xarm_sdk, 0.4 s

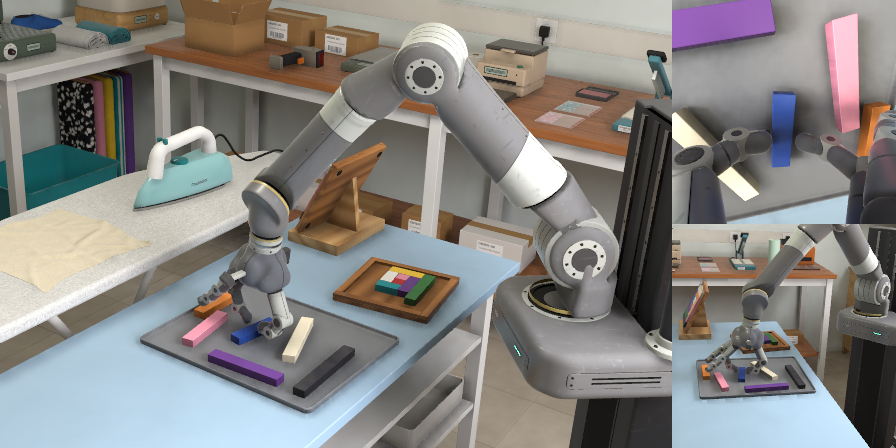R 572 -227 803, 9 -11 -99, 64 -76 14, 25, tips 0 -25 157, 30 116 165, 0 23 160, -30 124 157. Base. Camera 654 1381 1698, -13 -91 -39, -99 12 5
arm.set_servo_cartesian([572.4, -227.5, 803.4, 172.1, 0.1, 40.1])
arm.set_gripper_position(139)
arm.move_thumb(0.0, -25.2, 157.5)
arm.move_index(30.3, 115.7, 164.6)
arm.move_middle(0.0, 22.9, 160.1)
arm.move_ring(-30.3, 124.2, 157.1)
base.move(0.0, 0.0, 0.0)

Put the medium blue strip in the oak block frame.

arm.set_servo_cartesian([572.6, -228.0, 798.2, 172.0, 0.0, 40.1])
arm.move_thumb(0.0, -24.8, 157.5)
arm.move_index(30.3, 121.6, 159.3)
arm.move_middle(0.0, 23.0, 160.0)
base.move(0.2, 0.0, 0.0)
